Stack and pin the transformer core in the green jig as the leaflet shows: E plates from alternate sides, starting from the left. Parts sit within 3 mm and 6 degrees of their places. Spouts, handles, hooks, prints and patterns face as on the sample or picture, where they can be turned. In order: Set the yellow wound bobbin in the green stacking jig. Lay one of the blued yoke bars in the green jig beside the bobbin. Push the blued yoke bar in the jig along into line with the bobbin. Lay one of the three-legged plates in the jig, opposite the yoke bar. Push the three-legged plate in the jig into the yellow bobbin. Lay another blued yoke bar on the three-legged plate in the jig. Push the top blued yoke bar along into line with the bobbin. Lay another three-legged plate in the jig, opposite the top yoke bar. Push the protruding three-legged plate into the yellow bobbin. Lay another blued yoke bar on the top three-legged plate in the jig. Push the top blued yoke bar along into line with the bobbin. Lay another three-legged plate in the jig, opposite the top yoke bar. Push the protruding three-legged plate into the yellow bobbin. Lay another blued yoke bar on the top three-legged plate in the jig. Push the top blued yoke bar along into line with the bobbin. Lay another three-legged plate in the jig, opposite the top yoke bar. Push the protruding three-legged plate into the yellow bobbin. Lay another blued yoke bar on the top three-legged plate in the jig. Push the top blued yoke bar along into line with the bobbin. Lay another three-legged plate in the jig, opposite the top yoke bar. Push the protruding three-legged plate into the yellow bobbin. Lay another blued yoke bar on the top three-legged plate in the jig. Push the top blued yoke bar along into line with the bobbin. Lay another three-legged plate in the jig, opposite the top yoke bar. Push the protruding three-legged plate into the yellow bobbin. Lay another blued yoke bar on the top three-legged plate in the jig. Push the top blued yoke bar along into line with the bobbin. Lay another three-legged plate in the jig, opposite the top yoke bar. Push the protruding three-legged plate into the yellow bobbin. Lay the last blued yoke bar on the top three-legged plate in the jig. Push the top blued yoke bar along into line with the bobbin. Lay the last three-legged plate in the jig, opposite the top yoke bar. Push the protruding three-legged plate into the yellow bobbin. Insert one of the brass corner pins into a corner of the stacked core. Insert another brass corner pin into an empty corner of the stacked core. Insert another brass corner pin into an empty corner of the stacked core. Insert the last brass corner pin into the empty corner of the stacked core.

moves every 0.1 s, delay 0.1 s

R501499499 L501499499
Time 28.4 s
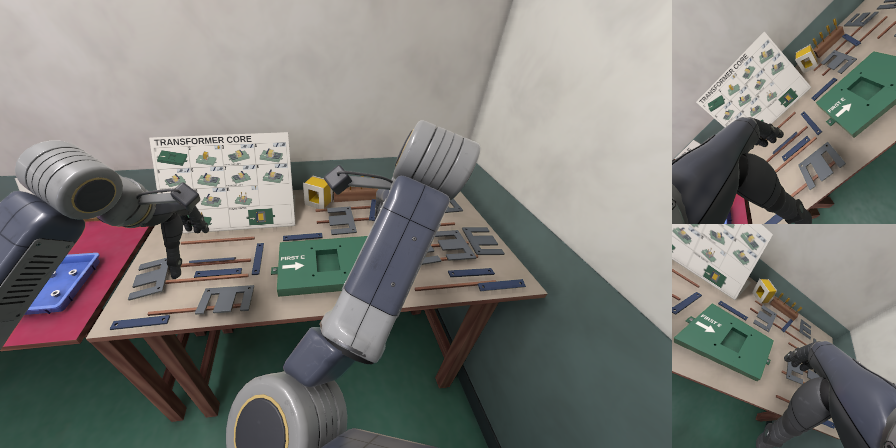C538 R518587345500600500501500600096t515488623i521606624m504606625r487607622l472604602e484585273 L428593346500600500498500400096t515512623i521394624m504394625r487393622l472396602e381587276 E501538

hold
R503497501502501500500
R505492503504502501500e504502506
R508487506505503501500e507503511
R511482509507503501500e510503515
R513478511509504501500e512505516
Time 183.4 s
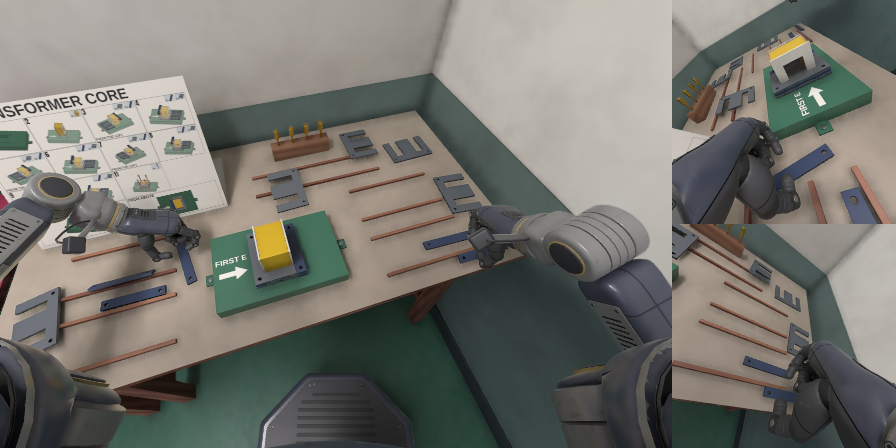C555 R563622318500600500500500600016t517525607i517569608m506543574r490540566l478539559e608604236 L408643326511598482411501454016t517475607i517431607m507456574r490460566l479461559e371581251 E500555

hold
hold
L500507500
L500515500
L500517499
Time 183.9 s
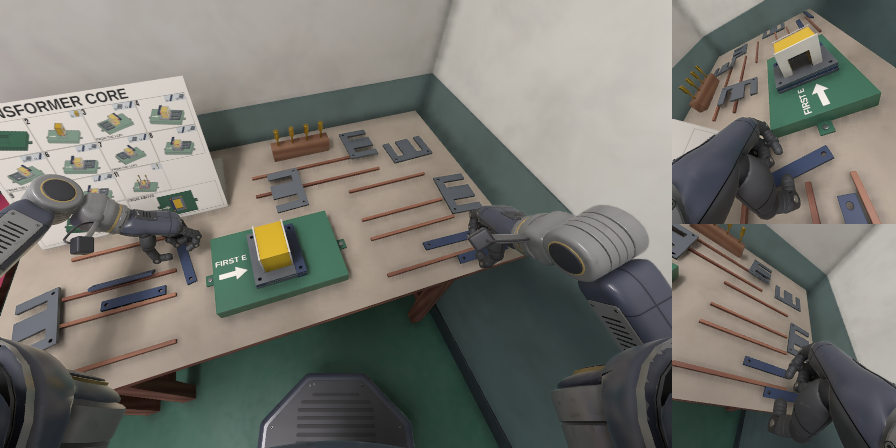C555 R563622318500600500500500600016t517525607i517569608m506543574r490540566l478539559e608604236 L408646326509598481413499450016t517475607i517431607m507456574r490460566l479461559e372582251 E500555

L500515499
L500509499
hold
hold
hold
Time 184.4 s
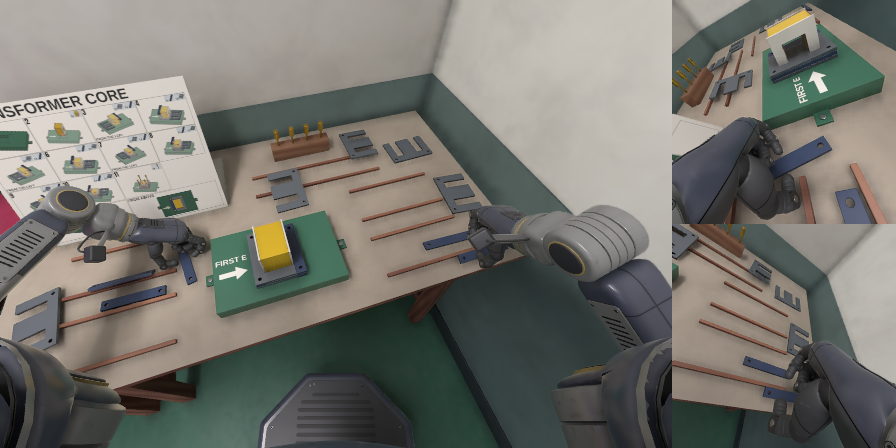C555 R563622318500600500500500600016t517525607i517569608m506543574r490540566l478539559e608604235 L408651326509598481413499450016t517475607i517431607m507456574r490460566l479461559e372584251 E500555

Lt500495500i500505501
hold
Li500505500
Li501506500
Lt500504500i501506500
Lt500502499i500501499r500500499
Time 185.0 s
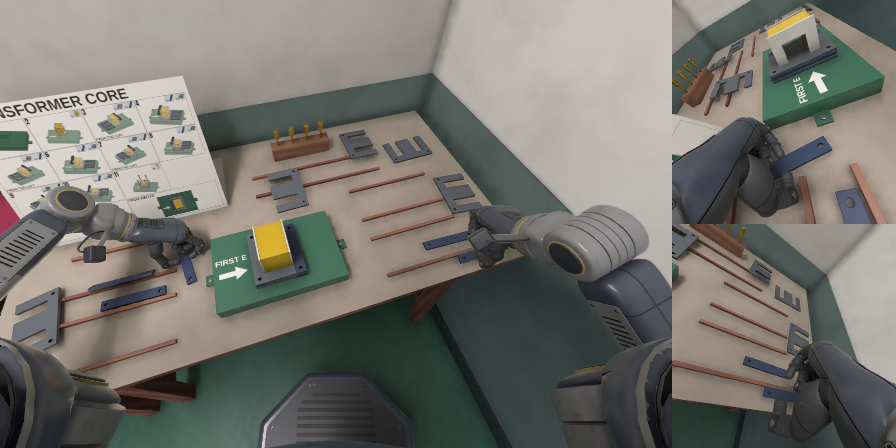C555 R563622318500600500500500600016t517525607i517569608m506543574r490540566l478539559e608604236 L408651326509598481413499450009t517472607i518438609m507456574r490460566l479461559e372584251 E500555

Lt500497498i500502498m500500499r500500498l500500499
Lt501492497i501503497m500500497r500500497l500500497
Lt500494498i501505497r500500497
Lt500494498i501508497m500500497r500500497l501500497
Lm500500497r500500497
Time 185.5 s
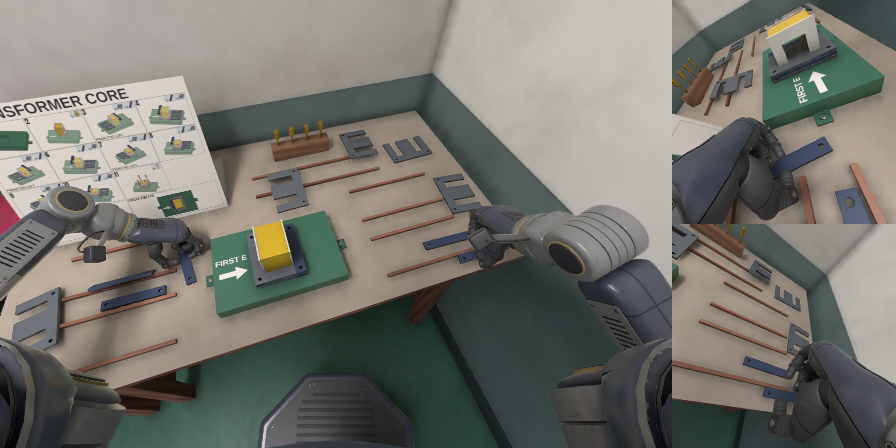C555 R563622318500600500500500600016t517525607i517569608m506543574r490540566l478539559e608604236 L408651326509598481413499450008t518470606i518438608m507456571r490460563l479461556e372584251 E500555

Lm500500497r500500497l500499498
L501499499m500500497r500500497l500500498
L500497499
L500494499m500500497r500499497l500499498
L500490499
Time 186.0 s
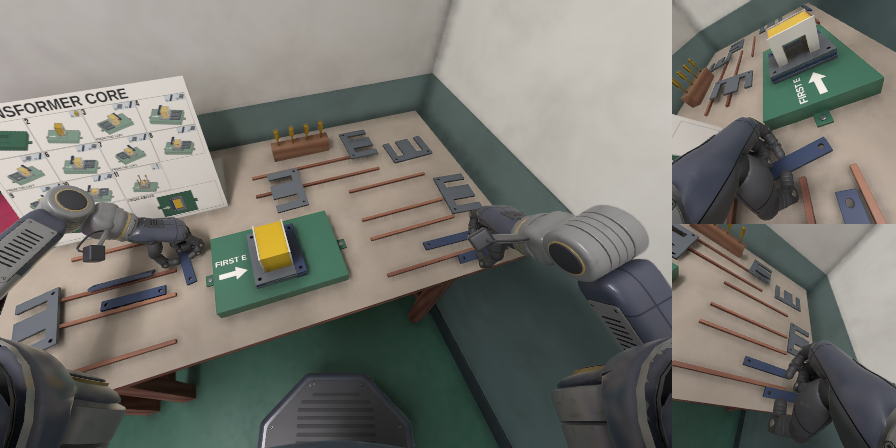C555 R563622318500600500500500600016t517525607i517569608m506543574r490540566l478539559e608604235 L408650326509598481413499450008t518470607i518438608m507456566r491460559l479460553e372584251 E500555

L501489499m500500497l500499498e497492500
L501489499
L500490499m500499498r499499499l500499499
L500491499
L500494499
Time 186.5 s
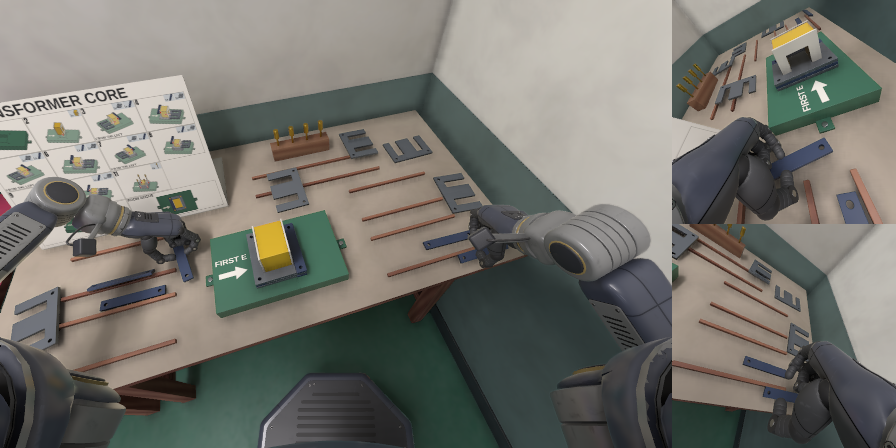C555 R563622318500600500500500600016t517525607i517569608m506543574r490540566l478539559e608604236 L408645326509598481413499450008t518470607i518438608m507455563r490459557l478458551e371581250 E500555

Lr500498499
hold
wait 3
L501500499
hold
hold
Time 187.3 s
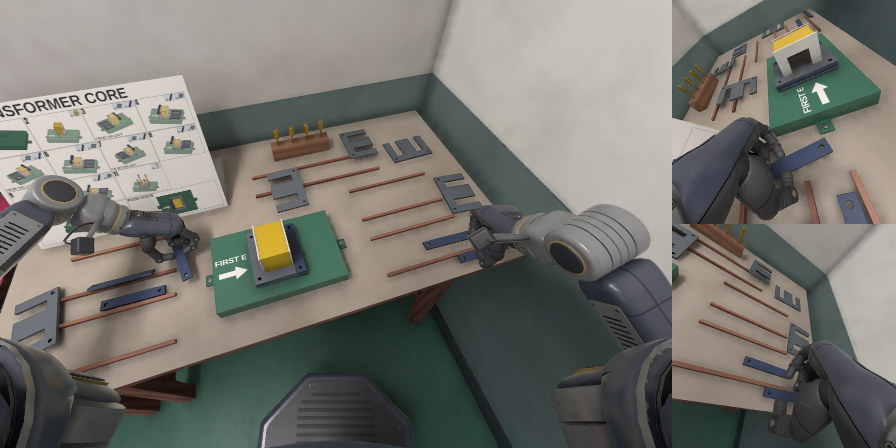C555 R563622318500600500500500600016t517525607i517569608m506543574r490540566l478539559e608604236 L408645326509598481413499450008t518470607i518438608m507455563r490457556l478458551e371581250 E500555

hold
L509492501500501500500
L519484504499503500500
L531481507499505500500e500489519
L540482509498507499500e502490525
L546484509498507499500e505493530
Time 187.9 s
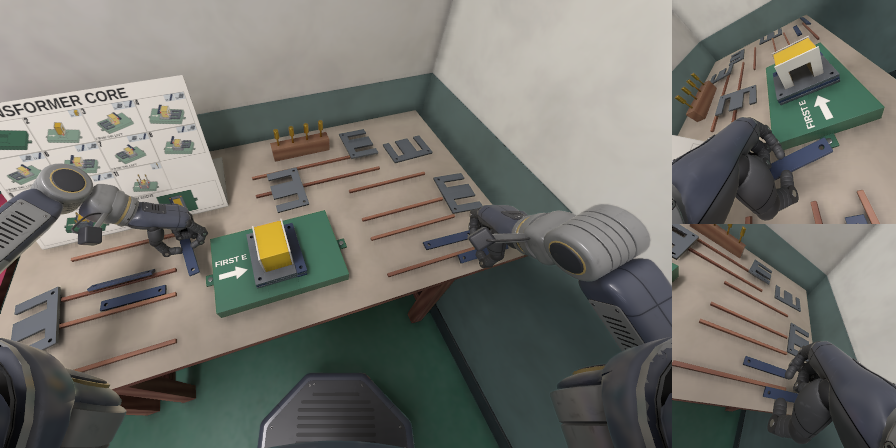C555 R563622318500600500500500600016t517525607i517569608m506543574r490540566l478539559e608604236 L418639328508598480411498455008t518470607i518438608m507455563r490457556l478458551e371577258 E500555

L548486509498507499500e508495533
L544489508498507500500e510496533
L539493507499506500500e511498530
L531499505499504499500e510501523
L523502502500503499500
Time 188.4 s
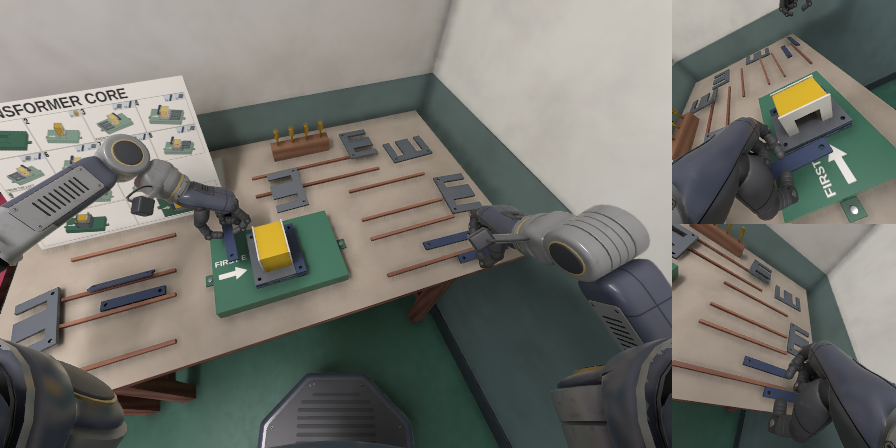C555 R563622318500600500500500600016t517525607i517569608m506543574r490540566l478539559e608604235 L441633333506597475406497467008t518470607i518438608m507455563r490457556l478458551e376575274 E500555

L512502500
hold
L500499499500500500500
hold
L500500500
L502504501500501500500
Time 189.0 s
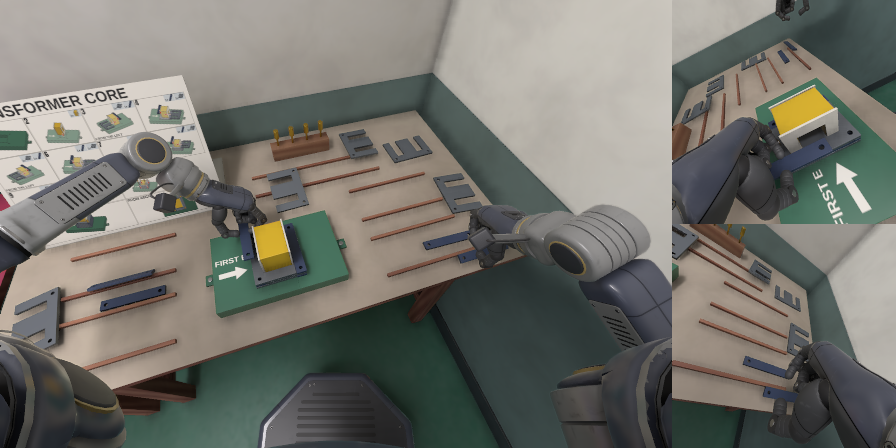C555 R563622318500600500500500600016t517525607i517569608m506543574r490540566l478539559e608604235 L446634333506597475405498469008t518470607i518438608m507455563r490457556l478458551e377576276 E500555

L506508501
L506508501
L504505500
L501502500500500500500
L500501499
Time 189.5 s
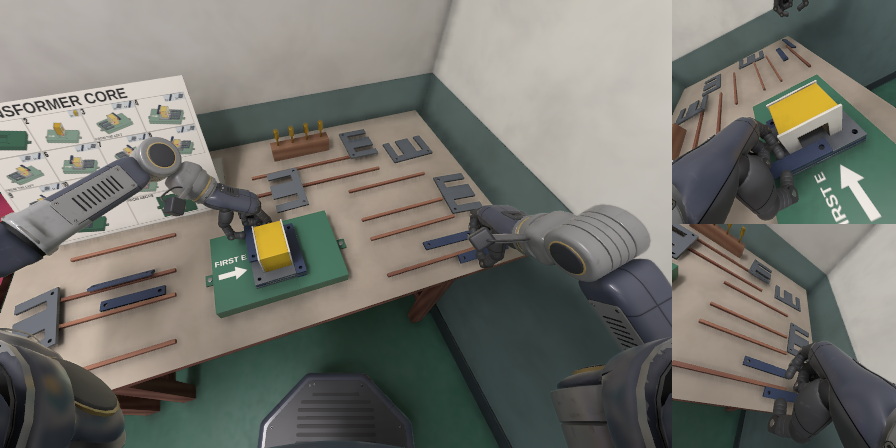C555 R563622318500600500500500600016t517525607i517569608m506543574r490540566l478539559e608604235 L448638334506596474405498470008t518470607i518438608m507455563r490457556l478458551e379578277 E500555

hold
L500499499
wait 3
L500500499t499496498i501507497
Lt500499499i501502499
Lt500501500i500499500
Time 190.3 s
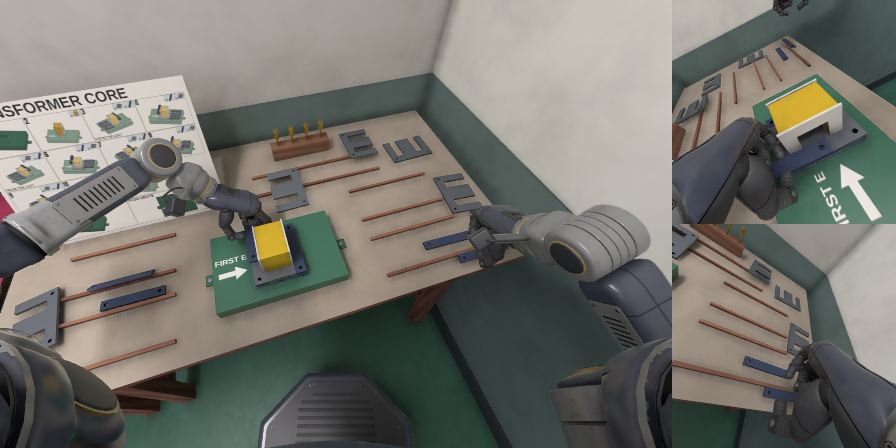C555 R563622318500600500500500600016t517525607i517569608m506543574r490540566l478539559e608604235 L448638334506596474405498470009t517470607i518438609m507455563r490457556l478458551e379578277 E500555

L500499499t500503500i500498500
L500498499t500504501i499496500
L500497499t499505500i499496500
L500495499i499495499m500501505r500502504l501502502
L499494500t500501499m500501506r500501504l500501503
L494495506502494500500m500500506r500502507l501502506
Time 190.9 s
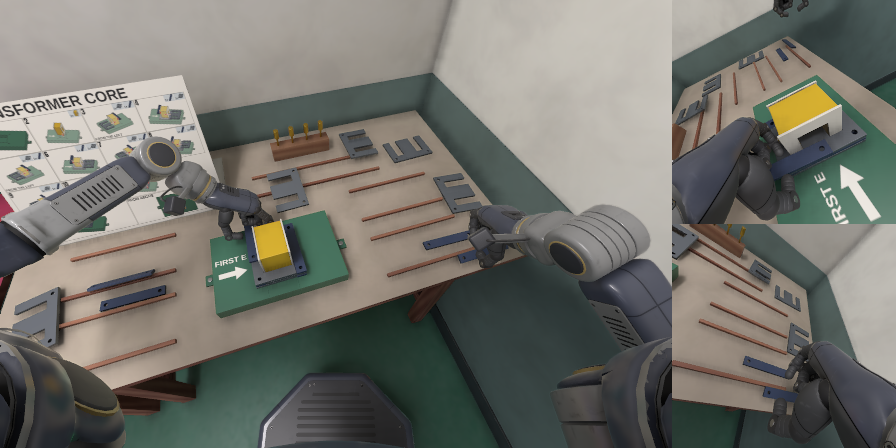C555 R563622318500600500500500600016t517525607i517569608m506543574r490540566l478539559e608604235 L448637334506596474405498470017t517476607i517432608m507456565r490458558l479459552e379578277 E500555

L488497512503488500500m500500506l500501504e494495491
L485498514504486500500m500501505r500500503
L485498515504486500500r500500502l500500502
L484499519503491499500m499500502r500500502
L482500522r500500502
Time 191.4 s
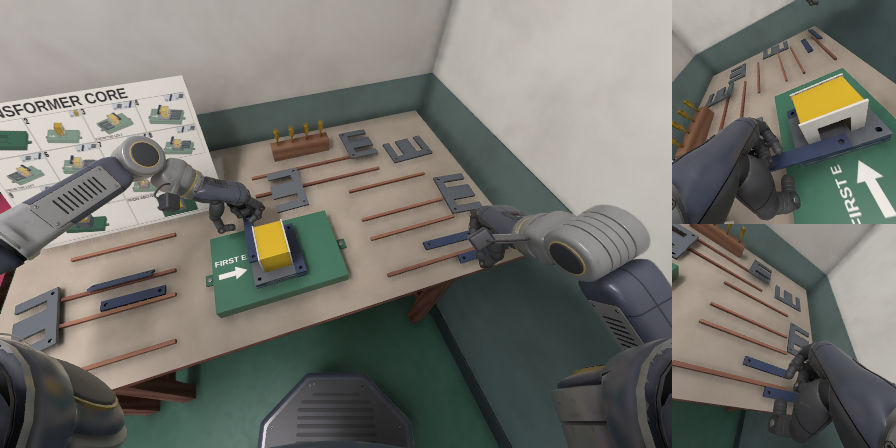C555 R563622318500600500500500600016t517525607i517569608m506543574r490540566l478539559e608604236 L441636342510598482413500451016t517475606i517431608m507457573r490459564l478461558e377577273 E500555

L487504518m500500501l500500501
L493507512r500500501
L497509504
L499509499
L502506493e499499499
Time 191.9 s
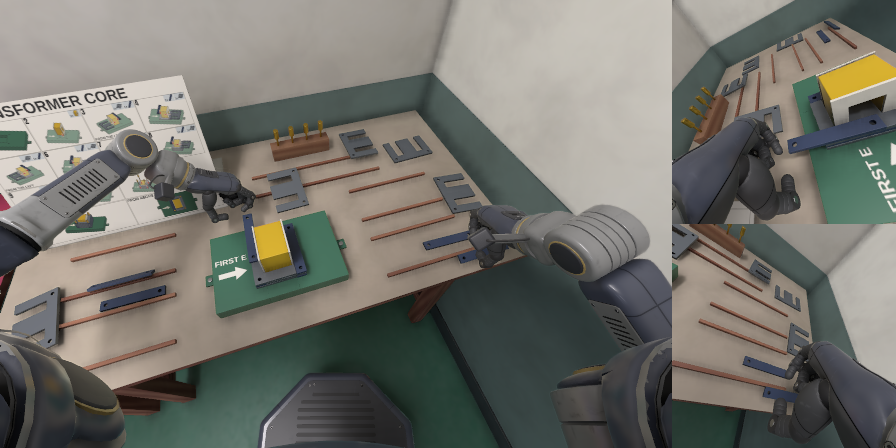C555 R563622318500600500500500600016t517525607i517569608m506543574r490540566l478539559e608604235 L436639349511598482413501450017t517475606i517431608m506457574r490459566l478461559e379580276 E500555

L504502489e497497496
L505499485
L506499482
L506499481
L506499482
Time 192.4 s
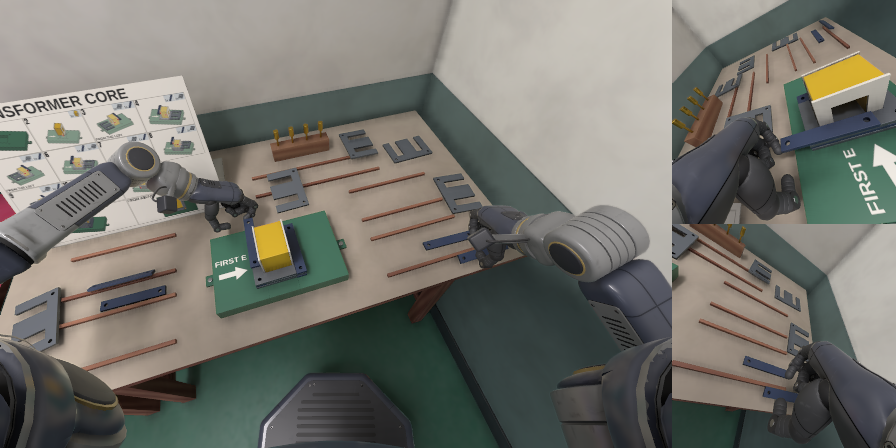C555 R563622318500600500500500600016t517525607i517569608m506543574r490540566l478539559e608604235 L439640342511598482413501450017t517475606i517431608m506457574r490459566l478461559e376580271 E500555

L505500484
L505500487
L503499491
L502499494i500501500
hold
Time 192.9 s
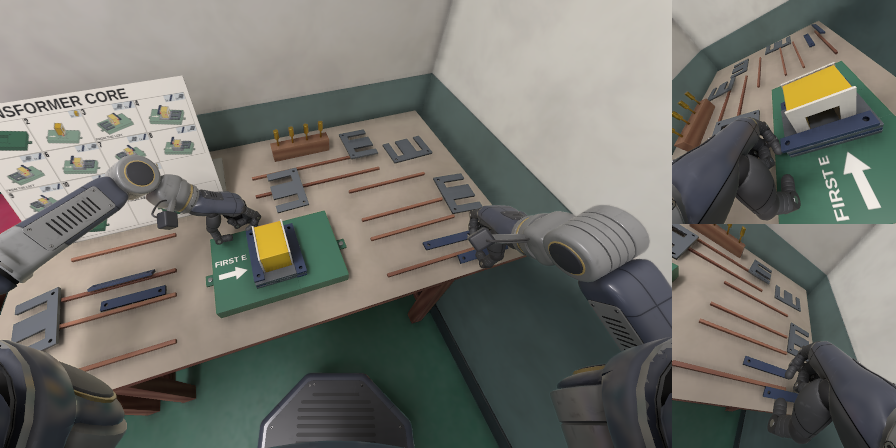C555 R563622318500600500500500600016t517525607i517569608m506543574r490540566l478539559e608604235 L441640335511598482413501450017t517475606i517431608m506457574r490459566l478461559e375580267 E500555

hold
hold
L500499498
hold
L500500498
Le499496501
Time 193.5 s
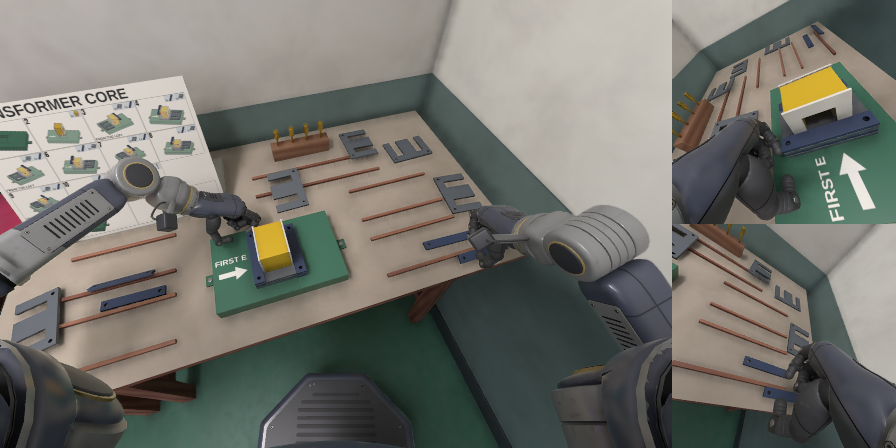C555 R563622318500600500500500600016t517525607i517569608m506543574r490540566l478539559e608604235 L441640335511598482413501450016t517475606i517431608m506457574r490459566l478461559e375580266 E500555

hold
Li500499500
R498499500t499496500i499504500 L500498499500499501500
R490498505500499501500t498492500i499508500 L497493498501494501500
R481497510501498501500 L494488497502489501500
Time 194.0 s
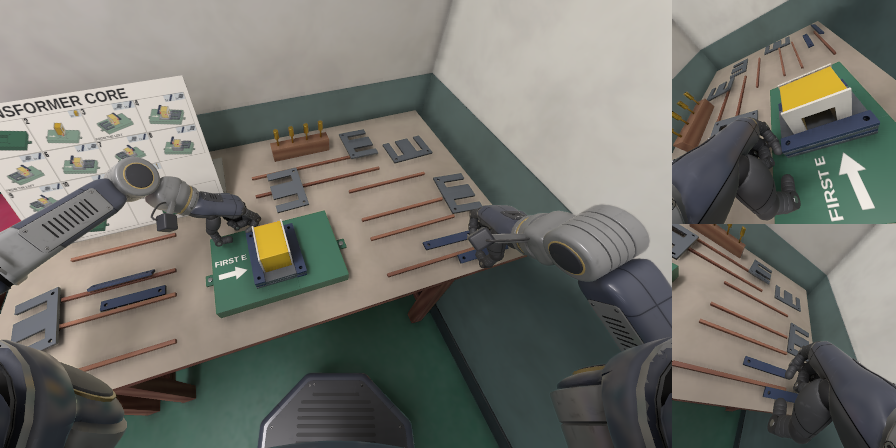C555 R562622318500600500500500600019t517523607i517571608m506543574r490540566l478539559e608604238 L441640335511598483414500448016t517475606i517431608m506457574r490459566l478461559e374578265 E500555

R471499516501497502500t500496500 L492486494503485502500
R463501521501496502500 L491487491503483502500
R459503524502496502500e491501548 L491487489503482502500
R457504525502496503500e487501546 L492488489502482502500
R457505525502496503500e483502544 L493488488502482503500
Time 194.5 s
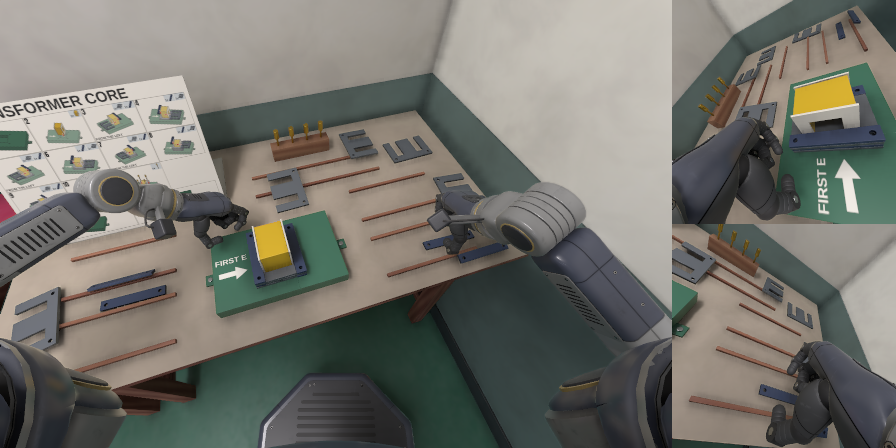C555 R544622329496600502493498600028t516518607i516577608m506543574r490540566l478539559e605605261 L436633331511599491433501425017t517475606i517430608m506457574r490459566l478461559e369570253 E500555

R457506525502496503500e480501541 L494488487502482503500
R457506524502496503500e479500538 L494488487502482503500
R457506524502495503500e477499535 L493489487502482503500
R457506525502495503500e475499532 L493490487501482503500
R458507525502496503500e474498530 L493490487501481503500
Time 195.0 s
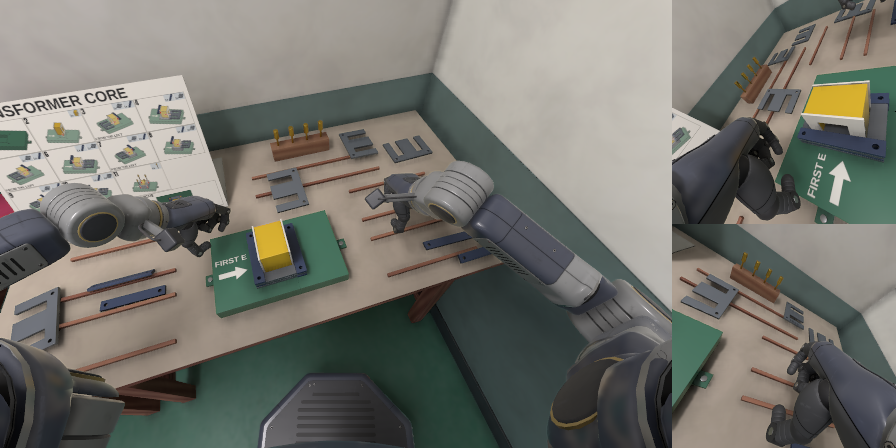C555 R520626343491600503485495599028t516518607i516577608m506543574r490540566l478539559e592605282 L432627325507600498462501408017t517475606i517430608m506457574r490459566l478461559e368560243 E500555

R458507525501496503500e473497528 L494490488501481503500
R458507525501496504500e472496526 L494490488500482503500
R458507525502496504500e472495524 L494492488500483504500
R458508525502495503500e471494522 L495494489500485503500
R458508525502495503500e469494521 L498496493500491502500
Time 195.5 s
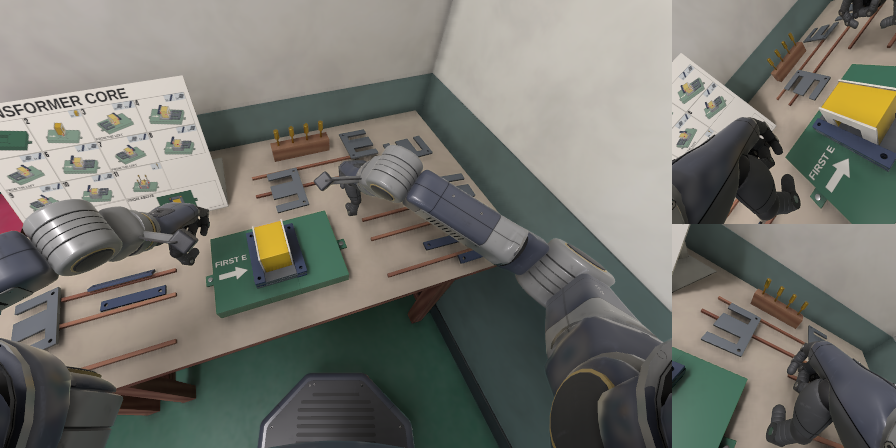C555 R496630357485599504478493597028t516518607i516577608m506543574r490540566l478539559e577602297 L428622319501600501494501400017t517475606i517430608m506457574r490459566l478461559e368561239 E500555

R459509525502496503500e468493519 L499499497500497501500
R459509526501496504500e467492517
R460509525501496504500e466491515 L501499500
R464509523502496503500
R469509520502497502500 L501499499
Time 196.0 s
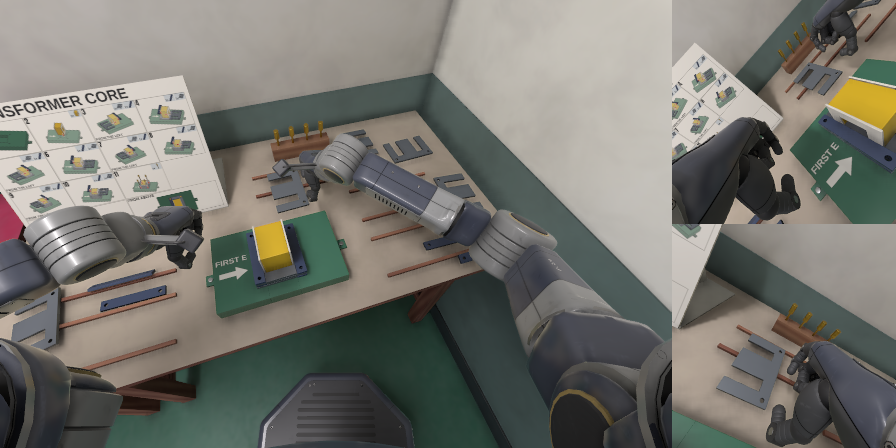C555 R473636371480598504470490595028t516518607i516577608m506543574r490540566l478539559e559597306 L428622318500600501500501400017t517475606i517430608m506457574r490459566l478461559e368562239 E500555

R477509515501498503500
R484508511501498502500
R493504506
hold
hold
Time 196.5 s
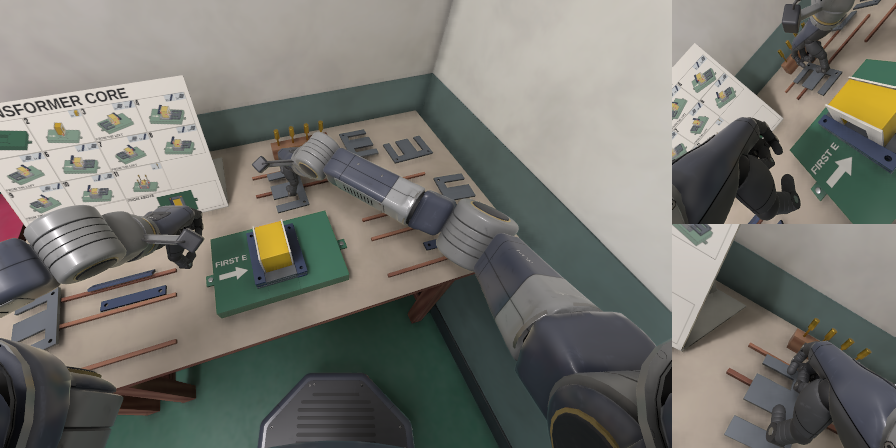C555 R463640377477597504467489594028t516518607i516577608m506543574r490540566l478539559e550596308 L428622318500600500500500400017t517475606i517430608m506457574r490459566l478461559e368562239 E500555

hold
hold
hold
R501499500
hold
hold
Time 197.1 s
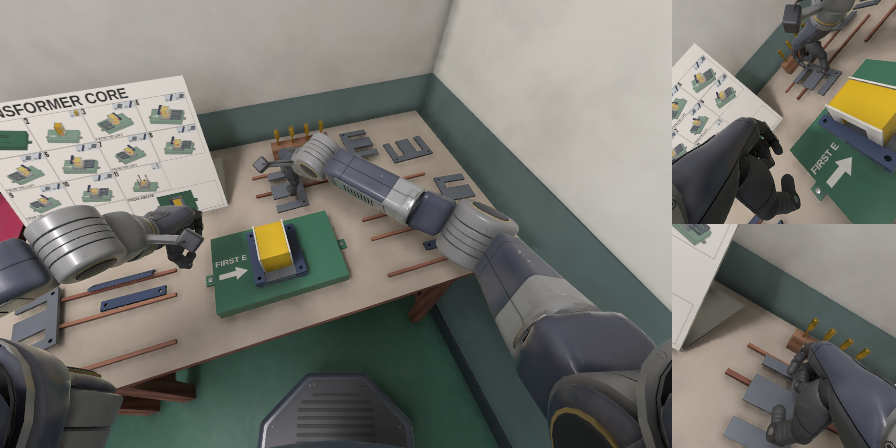C555 R463640378477597504467488594028t516518607i516577608m506543574r490540566l478539559e550596308 L428622318500600500500500400017t517475606i517430608m506457574r490459566l478461559e368562239 E500555

hold
R501508499
R501516499
R501519499
R501516499
R501510499
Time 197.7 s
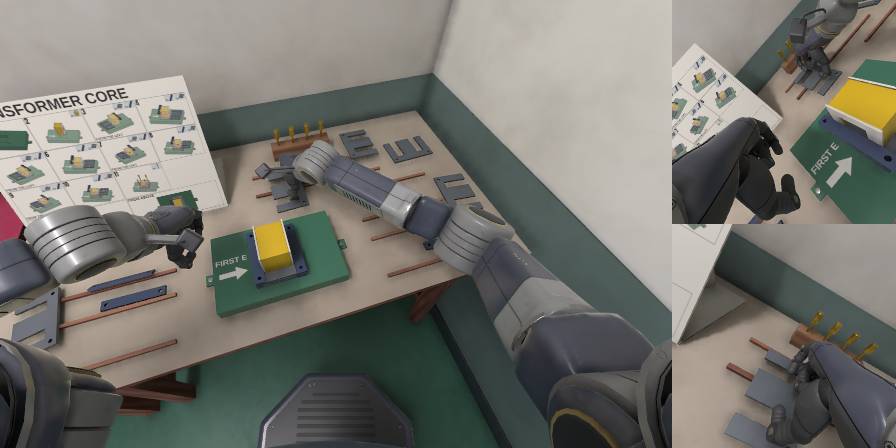C555 R463646378477597504467488594028t516518607i516577608m506543574r490540566l478539559e549599306 L428622318500600500500500400017t517475606i517430608m506457574r490459566l478461559e368562239 E500555

hold
hold
hold
Rt501506500i501494500
hold
Ri500495500
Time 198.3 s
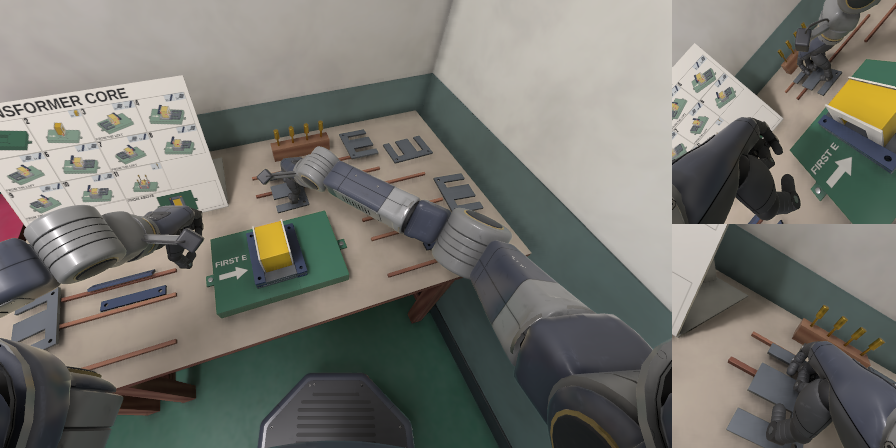C555 R463648378477597504467488594023t517521607i517573608m506543574r490540566l478539559e549599306 L428622318500600500500500400017t517475606i517430608m506457574r490459566l478461559e368562239 E500555

Rt499500499i500497499
Rt500506498i501492497m500500498r500501498l501500498
Rt500511496i502487494m500500497r500500497
Rt501514496i503486494m500500497r500500497l501500497
Ri503484494m500500497r500500497
Rt501515495m500500497r500500497l501500498
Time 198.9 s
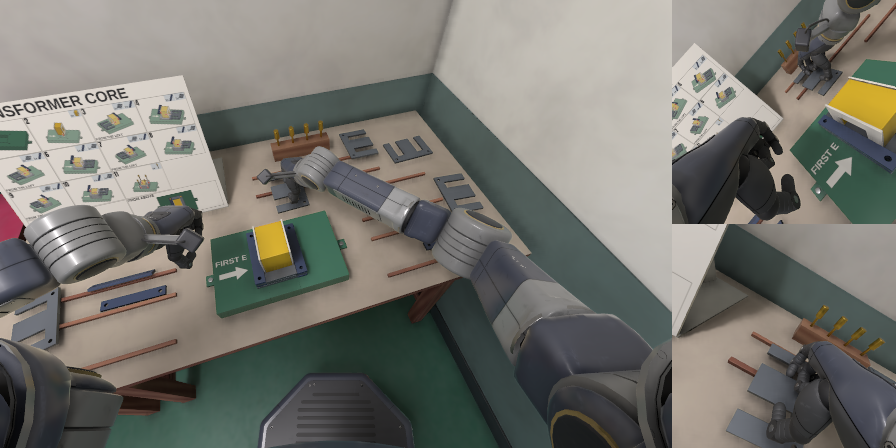C555 R463648378477597504467488594023t517520607i517573608m506543571r490540563l479539557e549599306 L428622318500600500500500400017t517475606i517430608m506457574r490459566l478461559e368562239 E500555

Rm500500497r500500497l500500498
Rm500500497r500500497l500500498
hold
Rm500500497r500501497l500501498
R501498499
R501496499
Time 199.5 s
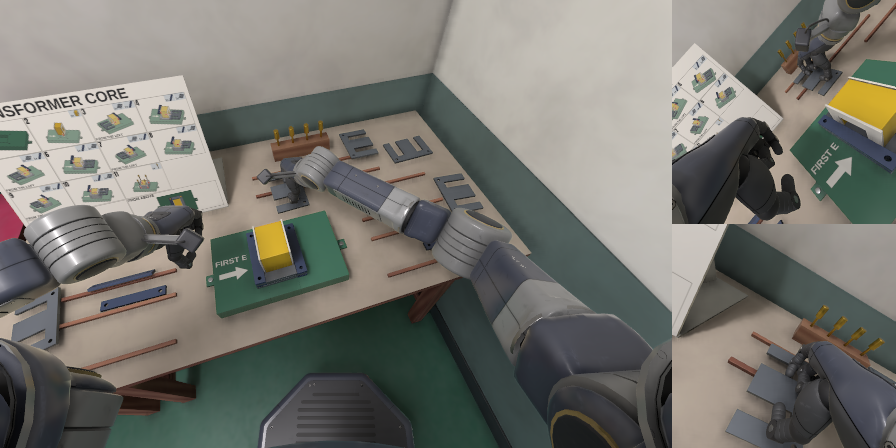C555 R463648378477597504467488594023t517520607i517572609m506544565r490540558l479540553e549599306 L428622318500600500500500400017t517475606i517430608m506457574r490459566l478461559e368562239 E500555

R501493499m500501498r500501499l500501499
R501489499e501494504
R501487499e501493504
R501486499t501516495i502485493r499501499l500501499e501494504
R501488499
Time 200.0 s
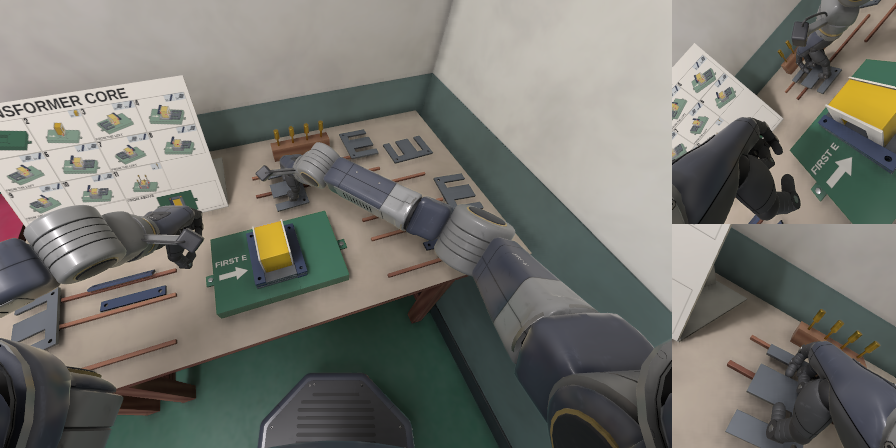C555 R463644377477597504467488594024t517520607i517572609m506545563r490541557l478541552e550597307 L428622318500600500500500400017t517475606i517430608m506457574r490459566l478461559e368562239 E500555

R501491499
R501493499
hold
hold
hold
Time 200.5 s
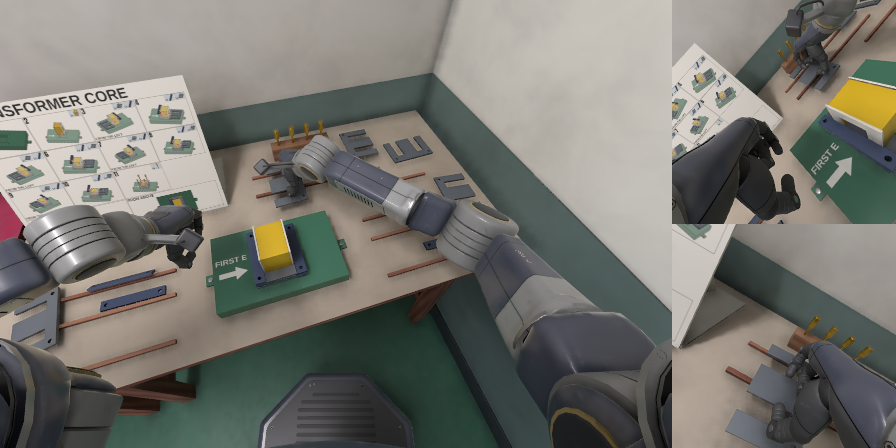C555 R463641377477597504467488594023t517520608i517572609m506545563r490542556l478542551e550596307 L428622318500600500500500400017t517475606i517430608m506457574r490459566l478461559e368561239 E500555

R506490499499501500500
R512482497497501500500
R519479487497500500500
R523482473496500500500
R523487463496500499500e528507491
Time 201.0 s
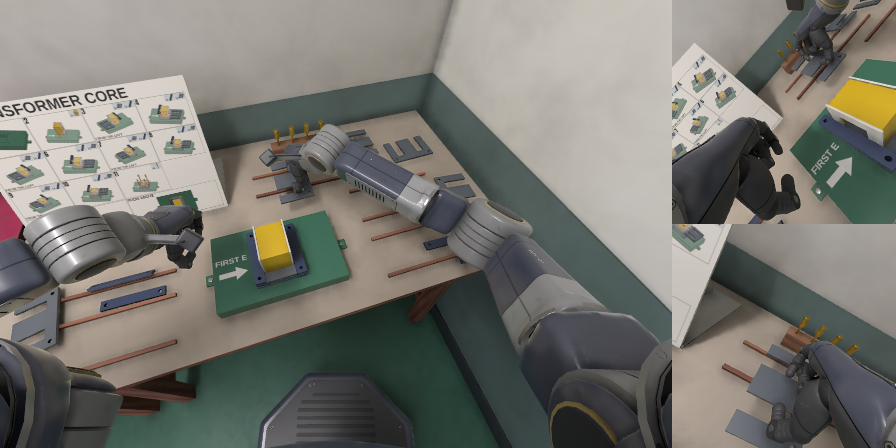C555 R470634372477597500468493595023t517520608i517572609m506545563r490542556l478542551e558597306 L428622318500600500500500400017t517475606i517430608m506457574r490459566l478461559e368561239 E500555

R521490458496500499500e527508489
R519494455496500499500e525511487
R517497454497500499500e522513485
R515499453497500499500e519514483
R513501453497500500500e516514483
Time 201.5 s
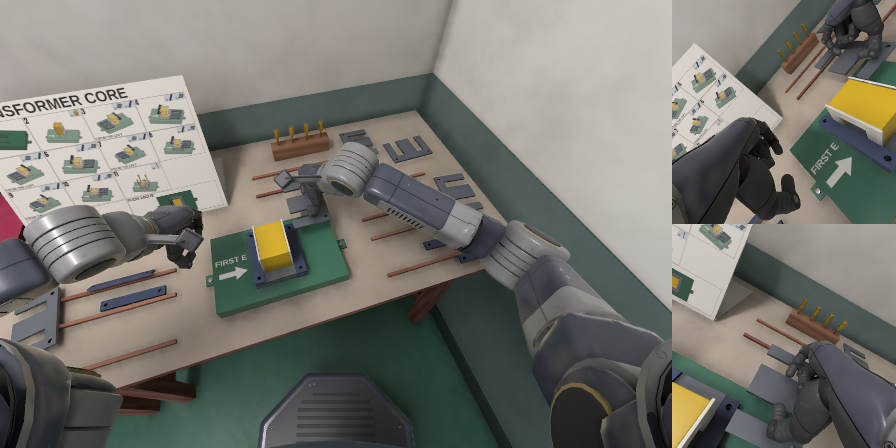C555 R480631348478597495469498595023t517520608i517572609m506545563r490542556l478542551e571603299 L428622318500600500500500400017t517475606i517430608m506457574r490459566l478461559e368562239 E500555

R510504457e512513484
R507506464498500499500
R503508472
R499509481
R499506490499500500500
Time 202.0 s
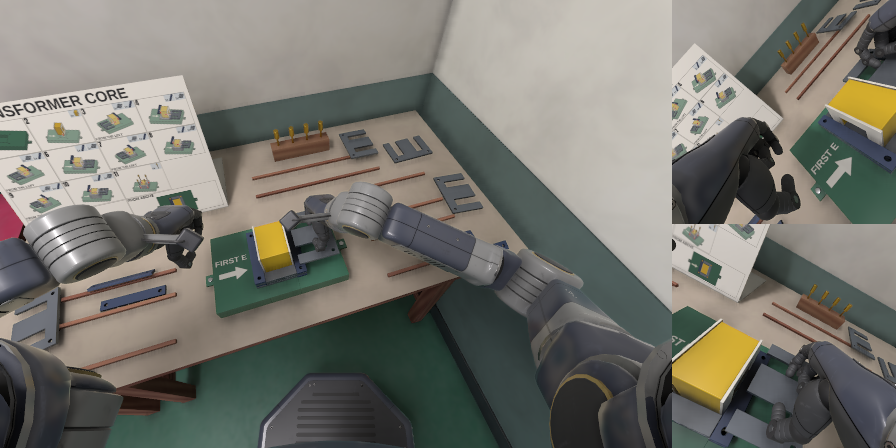C555 R482635332479597492469501595023t517520608i517572609m506545563r490542556l478542551e575610291 L428622318500600500500500400017t517475606i517430608m506457574r490459566l478461559e368561239 E500555

R500501496
hold
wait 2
R499500498500499500500
R498502498
R497502498
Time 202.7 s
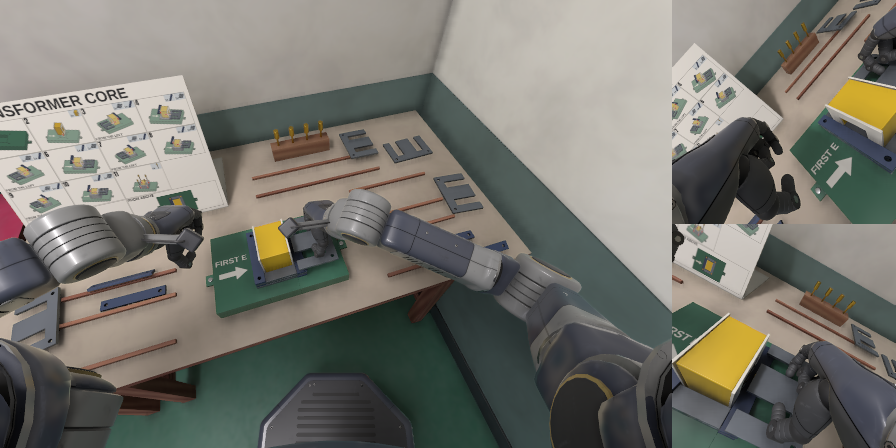C555 R482636330479597492468501595023t517520608i517572609m506545563r490542556l478542551e574610291 L428622318500600500500500400017t517475606i517430608m506457574r490459566l478461559e368562239 E500555

R498500498
R498498498
R498498498
R498498498
R498498498
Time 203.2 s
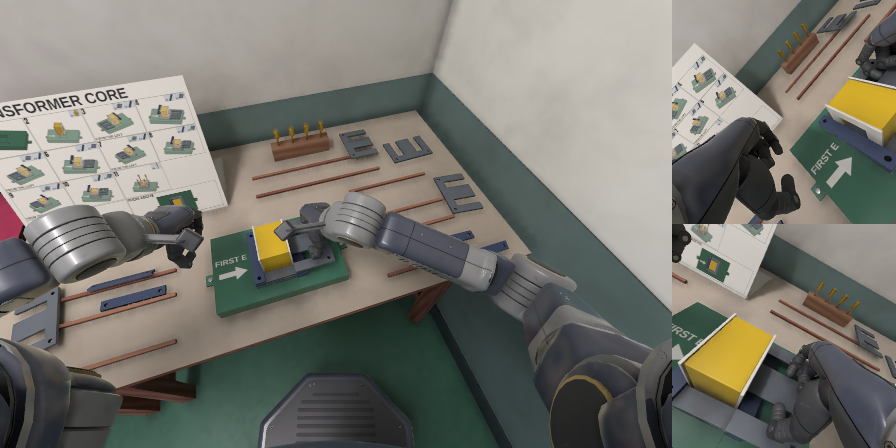C555 R480637330479597492468501595023t517520608i517572609m506545563r490542556l478542551e573610291 L428622318500600500500500400017t517475606i517430608m506457574r490459566l478461559e368562239 E500555

R497498498
R497499498
R496499497
R495498497
R495498497
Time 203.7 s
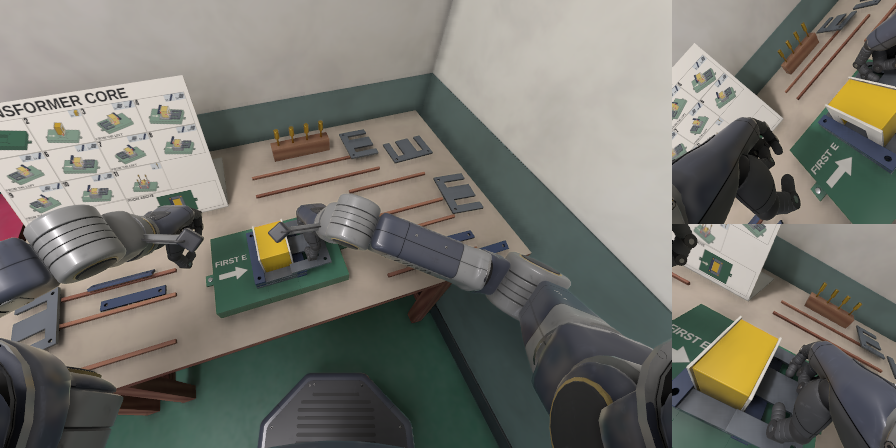C555 R478637329479597492468501595023t517520608i517572609m506545563r490542556l478542551e571610292 L428622318500600500500500400017t517475606i517430608m506457574r490459566l478461559e368562239 E500555

R496498498
R496498498
R496499497
R495499497
R495499497
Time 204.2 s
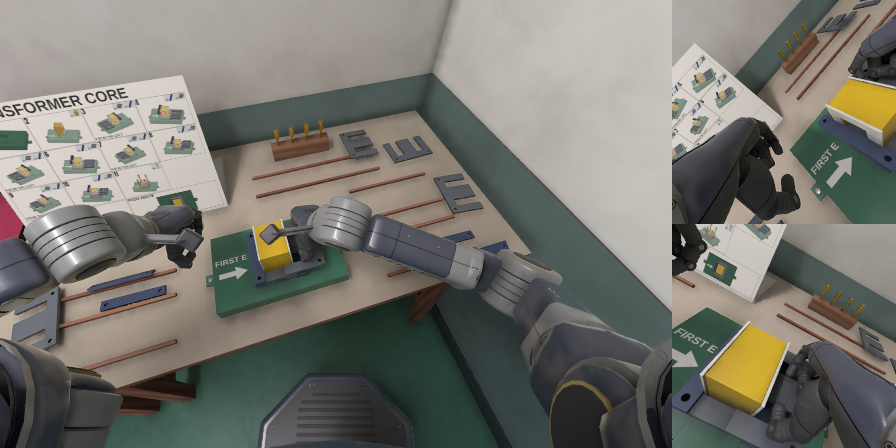C555 R475637328479597492468501595023t517520608i517572609m506545563r490542556l478542551e568610293 L428622318500600500500500400017t517475606i517430608m506457574r490459566l478461559e368562239 E500555

R497499498e498497504
hold
R501499499
R501499499
hold
hold
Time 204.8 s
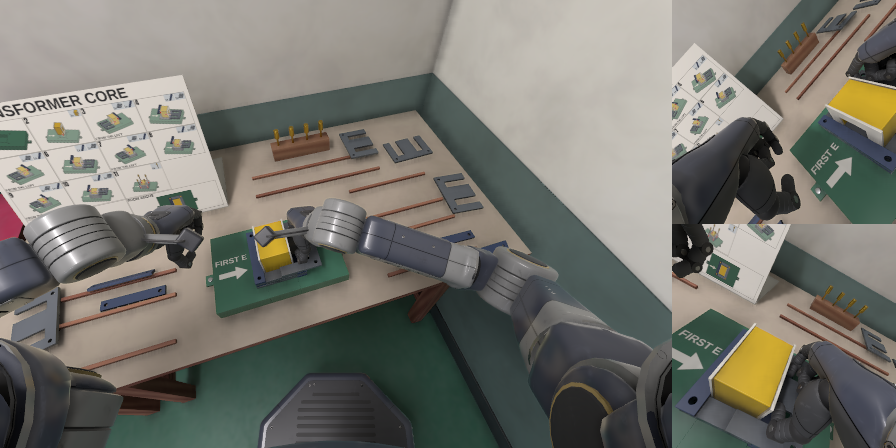C555 R473637328479597492468501595024t517520608i516572609m506545563r490542556l478542551e568610294 L428622318500600500500500400017t517475606i517430608m506457574r490459566l478461559e368561239 E500555

R501500499t500509497i501491497
R501501499t500501500i500499500
R501500499t500499500i500501500
Rt499497500i500503500
R501499499t499496500i500504500
R501498499t500498500i500504500m500499503r500499502l500499502
R501495499t500500499m500499507r500499504l500499503
R502493499i500501499m500499508l501498505
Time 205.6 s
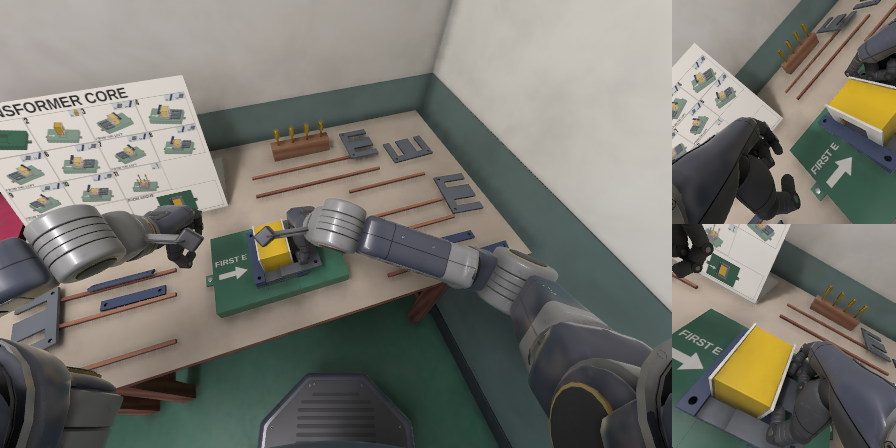C555 R473637328479597492468501595029t516517608i516577609m506544565r490541557l478542552e568610295 L428622318500600500500500400017t517475606i517430608m506457574r490459566l478461559e368561239 E500555

R511495502501500499500i500500499m500500506r500499506l501499503
R522499505502501499500m500500504l501498504
R527501506m500500503r500500504
R526501506r500500502l500499503e520499490
R519504505r500500502
